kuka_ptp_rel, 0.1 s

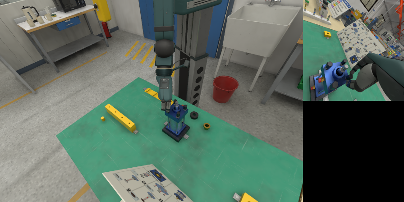R joints -54 63 99 -20 0, 388 474 184, 0 0 -100, 59 81 0, 10, tips 14 28 124, 18 62 126, 7 44 71. Torso joints 937. Base. Camera 581 817 645, -24 -65 -72, -89 45 -11

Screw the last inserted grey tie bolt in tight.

GRIP(4.4)
SET_thumb({thumb_x -3.7, thumb_y 2.5, thumb_z 0.0})
SET_index({index_x 2.3, index_y -2.7, index_z 0.1})
